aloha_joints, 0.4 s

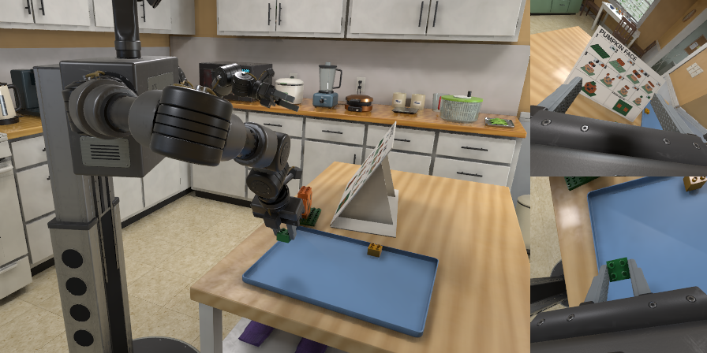R joints 98 49 -115 123 -39 -7 -90, 475 -184 94, 19 48 -85, 93 -37 0, 31. L joints 6 62 32 143 -67 -21 -48, 484 394 319, 92 -27 -28, -15 -90 40, 110. Torso joints 770. Camera 477 -1081 537, -6 95 -32, 100 7 2
[0.112, 1.080, 0.556, 2.494, -1.178, -0.374, -0.843, 1.00, 1.704, 0.849, -2.015, 2.141, -0.683, -0.122, -1.574, 0.28, 0.770]

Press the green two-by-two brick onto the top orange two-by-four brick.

[0.111, 1.078, 0.557, 2.491, -1.178, -0.372, -0.847, 1.00, 1.721, 0.584, -1.942, 2.065, -0.721, -0.131, -1.402, 0.00, 0.770]
